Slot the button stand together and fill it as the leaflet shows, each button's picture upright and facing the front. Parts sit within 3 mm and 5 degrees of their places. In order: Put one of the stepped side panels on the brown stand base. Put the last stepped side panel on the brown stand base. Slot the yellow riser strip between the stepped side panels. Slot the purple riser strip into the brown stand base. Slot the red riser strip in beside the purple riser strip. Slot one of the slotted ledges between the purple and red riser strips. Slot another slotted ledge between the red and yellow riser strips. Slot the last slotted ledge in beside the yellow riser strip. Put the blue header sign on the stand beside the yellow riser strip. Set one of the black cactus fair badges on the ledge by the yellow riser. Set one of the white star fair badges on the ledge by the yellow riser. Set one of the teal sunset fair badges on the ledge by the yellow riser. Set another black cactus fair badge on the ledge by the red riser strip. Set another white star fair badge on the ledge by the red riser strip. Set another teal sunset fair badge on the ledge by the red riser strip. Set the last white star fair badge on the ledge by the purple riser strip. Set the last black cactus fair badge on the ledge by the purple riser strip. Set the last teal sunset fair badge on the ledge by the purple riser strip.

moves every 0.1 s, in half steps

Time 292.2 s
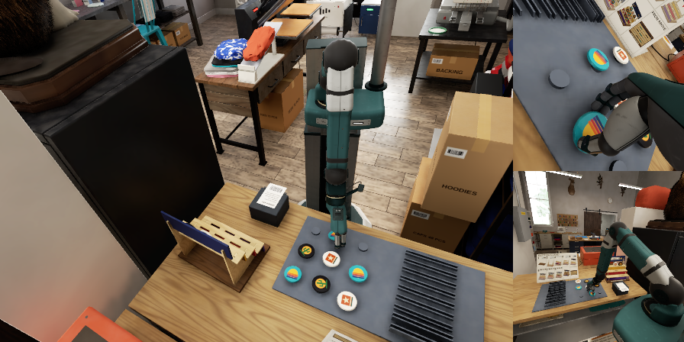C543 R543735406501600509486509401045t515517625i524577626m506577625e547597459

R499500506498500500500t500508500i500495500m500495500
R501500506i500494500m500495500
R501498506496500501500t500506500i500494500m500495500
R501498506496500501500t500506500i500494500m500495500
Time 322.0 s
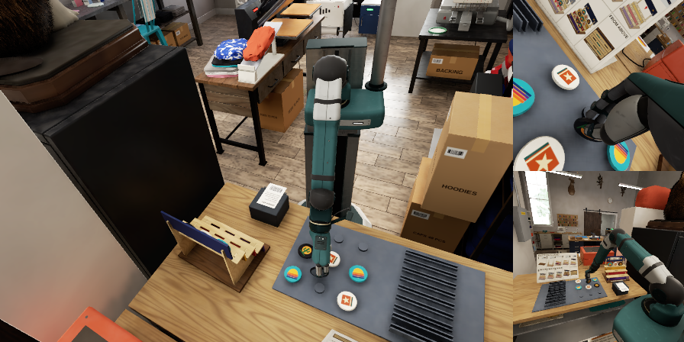C543 R524727372500600500477500403005t515536625i524556626m506557626e539605454

Rt500500499m500494500
Rt500504498i499497498m500499498
Rt501509497i499496498m500498498
Rt502514496i499497498m500498498
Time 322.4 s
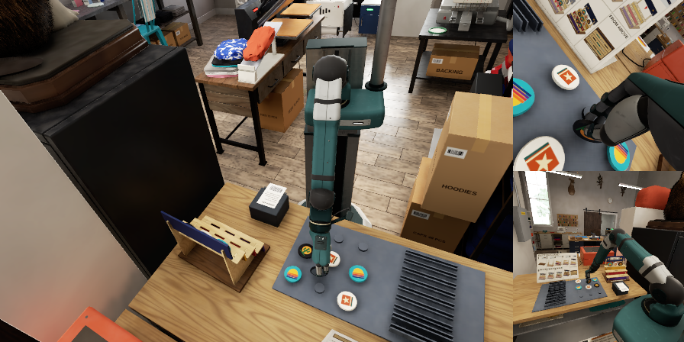C543 R524727372500600500477500403003t515536624i524553626m506555625e539605454

Rm500496498
Ri499495498
Rt501510497i499494497m499494497
hold
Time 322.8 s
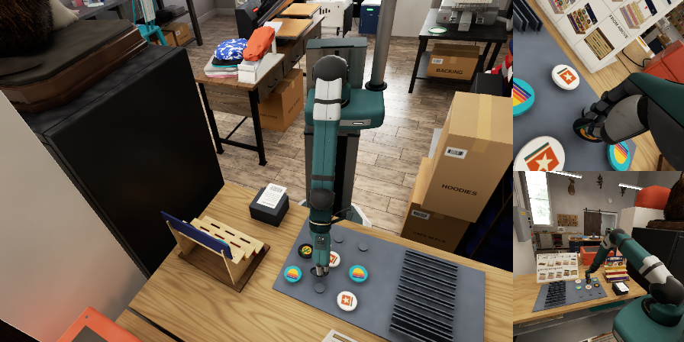C543 R524727372500600500477500403002t515538624i524554626m507555625e539605454

hold
R500498502496500501500
R502498502493500503500
R502498502496500501500t501509497i499495499m500495498
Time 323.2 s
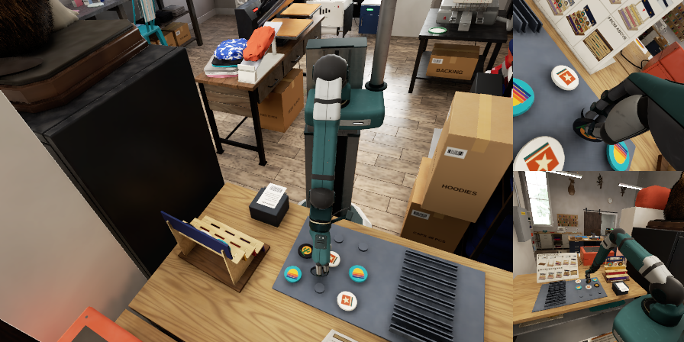C543 R524726372499600497477497403002t515538624i524554625m506555625e540605455

Rm500496498
hold
Rt501508498
Rt501506498i499496498m500497498
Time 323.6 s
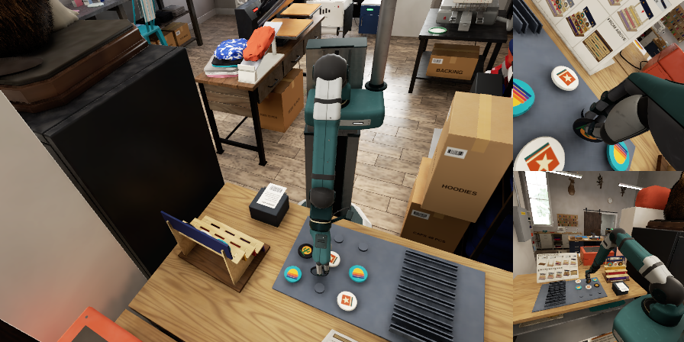C543 R524726372499600496477496403002t515538624i525554626m507556625e540605455

Rt500502499i500499499m500499499
Rt500499500i500502500m500501500
Rt500497500i500504500m500503500
Rt500496500i500504500m500504500
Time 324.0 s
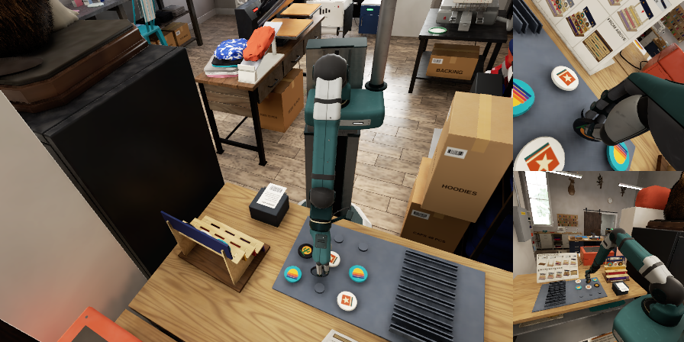C543 R524726372499600496477496403006t515536624i525556626m507557625e540605455

hold
Rt500499500i500504500
Ri499502500
R498500500
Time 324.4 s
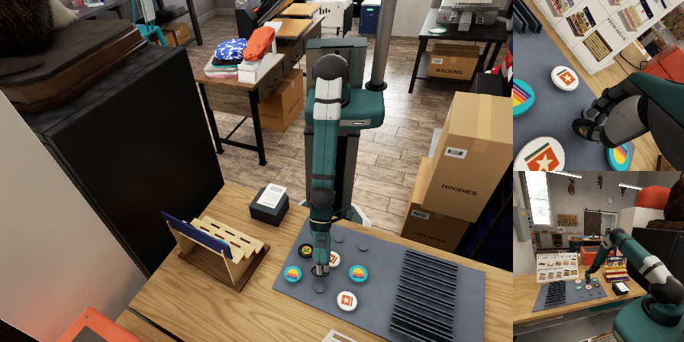C543 R524726372499600496477496403012t515533624i524560626m507560625e540605455

R489500502500502500500
R483502503
R487502502500502500500
R496500501
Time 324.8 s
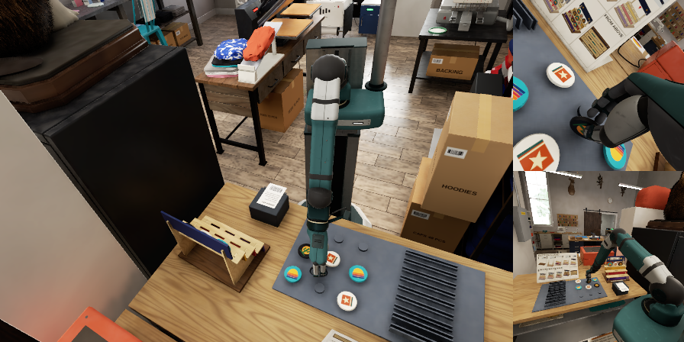C543 R522726372499600496476496403012t515534624i524560626m507560625e538605455

hold
hold
hold
hold
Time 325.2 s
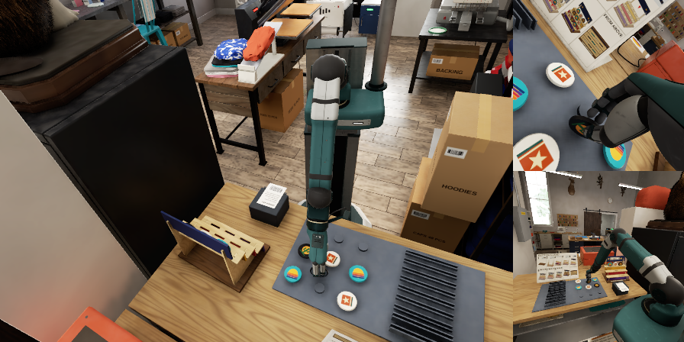C543 R522726372499600497476496403012t515534624i524560626m507560625e538605455

hold
R498500502
hold
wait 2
Rt500505500i500494500m500495500
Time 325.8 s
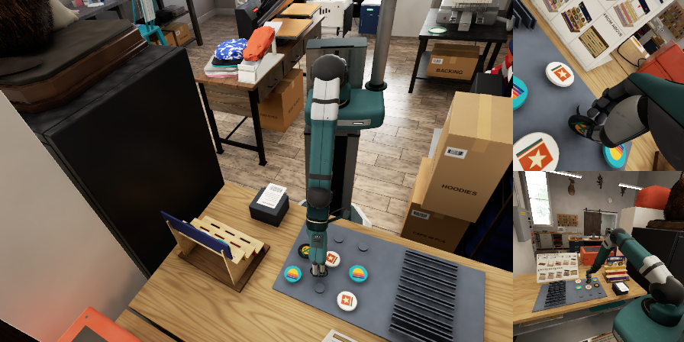C543 R521726373499600497476496403012t515534624i524560626m507560625e538605455

hold
Rt500505500i500494500m500495500
Rt500501500i500494500m499494500
Rt501503499i500498499m499498499
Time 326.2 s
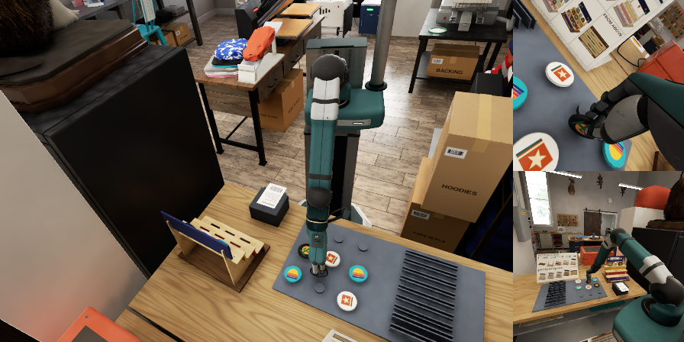C543 R521726373499600496476496403004t515536625i524554627m507555626e538605455

Rt501508497i499496498m499497498
Rt502513495i498496497m500497497
Rt501512496
Ri499494498m500495498
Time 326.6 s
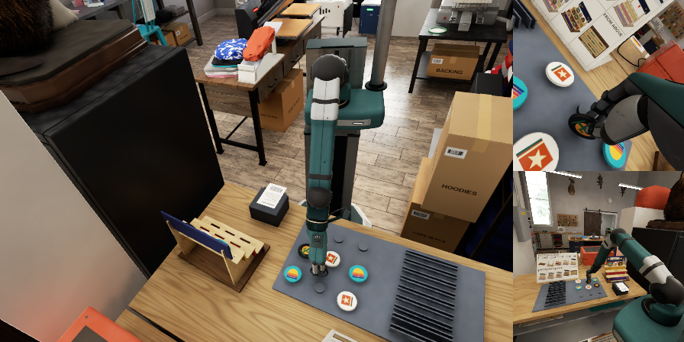C543 R521726373499600497476496403002t515538624i524555626m507555625e538605455

hold
hold
R500506500t501509498i498495498
R500514500498500500500t501508498
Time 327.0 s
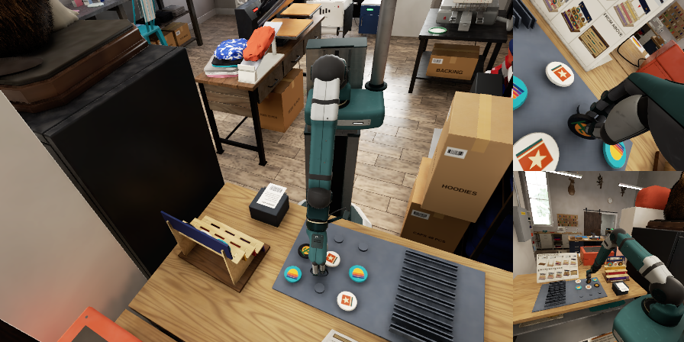C543 R521727372499600496476496403002t515538624i524554626m507555625e538605455

R500518500m499496498
R502520500t501508498i499496499
R513514498500498500500
R521508496500496500500t501507498m500497499
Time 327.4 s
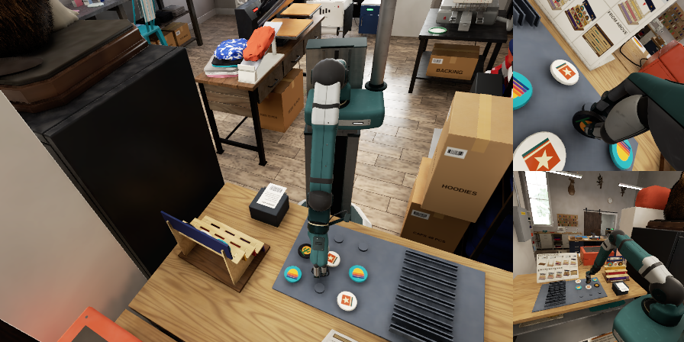C543 R523730372499600496476496403002t515537625i523555626m506555625e539607454

R525506495500496500500
R525508495500496500500
R523508496500496500500
R523506496500496500500
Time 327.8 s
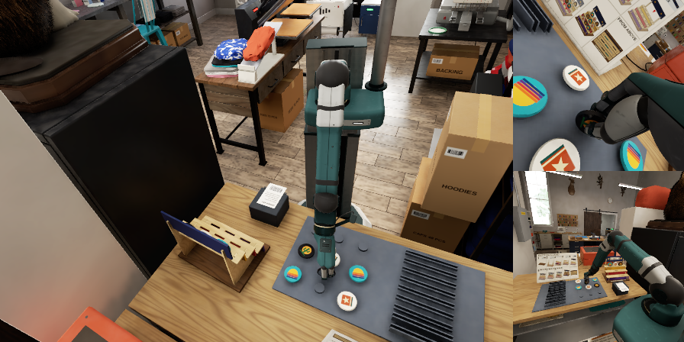C543 R528732371499600496480496402003t515537625i523554626m506555626e541608452

R523506494500496500500
R523508494500496500500
R521508496500496500500i500497499
R519508497500496500500
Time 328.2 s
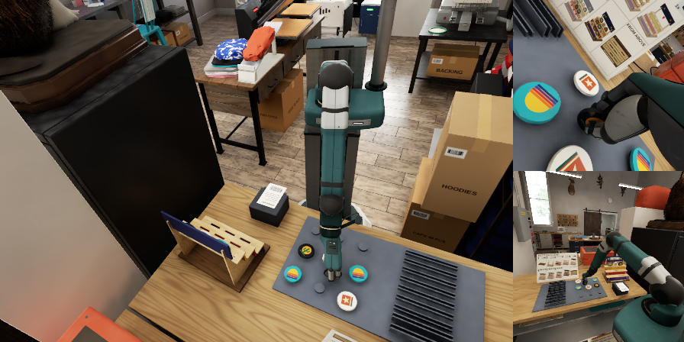C543 R533733370499600496483496402003t515537625i524554626m506555626e543610451

R517508497
R516508499500498500500
R510506500500498500500
hold
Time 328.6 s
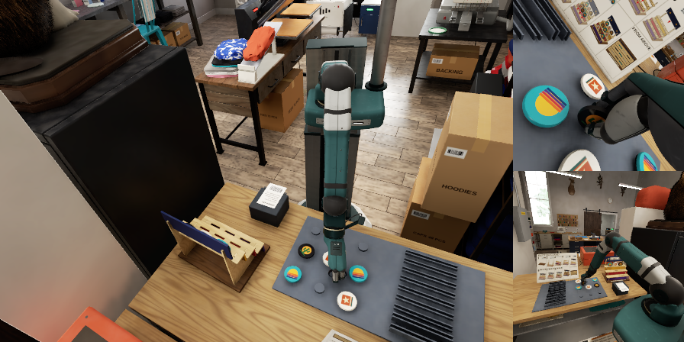C543 R535734370499600496484496401002t515537624i524555626m506555626e544610451

hold
Rt500503499i499498499m500498499
Rt501500500i500499500m500499500
Rt500498500i500502500m500502500
